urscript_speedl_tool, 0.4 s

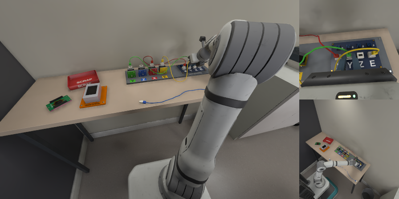R 274 350 675, -13 76 63, 98 0 21, 18. Base. Head -10 45. Camera 400, 0 71 71, 100 0 0

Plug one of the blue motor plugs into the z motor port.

speedl(in_tool([0.000, 0.000, -0.015, 0.00, 0.00, 0.00]), a=5)
rq_move(201)
set_base([0.000, 0.000, 0.000])
set_head([0.00, 0.00])
